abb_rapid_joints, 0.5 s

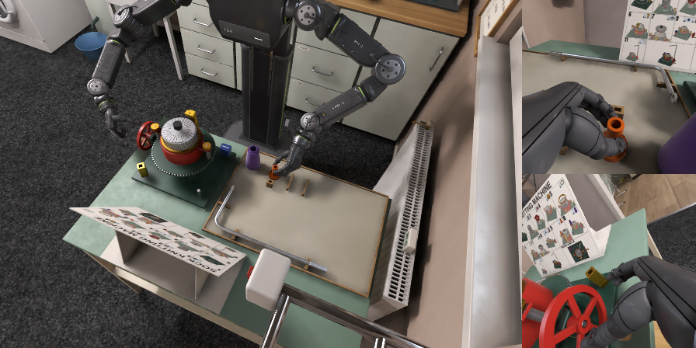R joints 30 57 -49 74 140 -43 1, 531 -265 106, -9 95 -30, 95 0 -30, 78, tips 12 -6 104, 20 84 105, 6 85 105, -8 34 55, -18 33 50. L joints 19 76 -69 119 -25 -33 154, 423 261 55, 34 -60 -72, -87 -50 1, 22, tips 13 -22 105, 20 -56 106, 5 -56 105, -8 -34 55, -18 -33 50. Torso joints 711. Base. Camera 1046 425 981, -52 -18 -83, -39 92 4
T_ROB_R: MoveAbsJ [30.0,56.9,-48.8,73.8,139.5,-43.3,0.7], vmax, fine, tool0;
T_ROB_R: g_MoveTo 78.1;
T_ROB_R: Set_thumb [12.3,-6.1,104.4];
T_ROB_R: Set_index [20.2,84.3,105.3];
T_ROB_R: Set_middle [5.8,84.8,105.4];
T_ROB_R: Set_ring [-8.1,34.0,55.1];
T_ROB_R: Set_little [-17.7,32.8,49.8];
T_ROB_L: MoveAbsJ [18.8,75.7,-69.0,118.9,-25.4,-32.7,154.4], vmax, fine, tool0;
T_ROB_L: g_MoveTo 21.7;
T_ROB_L: Set_thumb [12.9,-21.7,104.9];
T_ROB_L: Set_index [19.6,-55.7,105.6];
T_ROB_L: Set_middle [5.1,-56.2,105.2];
T_ROB_L: Set_ring [-8.4,-34.3,55.2];
T_ROB_L: Set_little [-18.0,-33.1,50.1];
Set_torso [710.8];
Set_base [0.0,0.0,0.0];

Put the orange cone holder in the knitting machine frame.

T_ROB_R: Set_thumb [12.9,-6.9,104.0];
T_ROB_R: Set_index [20.2,84.4,105.3];
T_ROB_R: Set_ring [-8.1,33.4,54.6];
T_ROB_R: Set_little [-17.6,32.8,50.0];
T_ROB_L: g_MoveTo 1.4;
T_ROB_L: Set_thumb [12.9,-32.7,102.4];
T_ROB_L: Set_index [19.0,-47.6,104.2];
T_ROB_L: Set_middle [5.1,-49.8,103.7];
T_ROB_L: Set_little [-18.0,-33.1,49.1];
Set_base [0.0,0.2,0.0];
